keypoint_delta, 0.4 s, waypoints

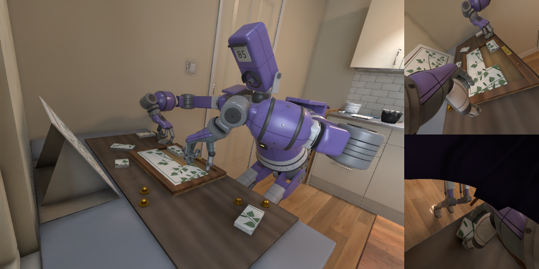R -163 357 979, 0 100 0, 92 0 -39, 46, tips 15 16 125, 23 77 126, 6 77 125, -10 40 65. L 20 273 559, 0 100 0, 81 0 -59, 53, tips 15 -13 125, 24 -81 125, 6 -81 125, -10 -40 66. Base. Camera 383, 3 30 95, 99 -11 0

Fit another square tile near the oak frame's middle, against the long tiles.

R500497500515501494485501507t501513498i500493499m500493498r500500495 L500500500504500497496500503t500500500i500501500r500500500 B500500500
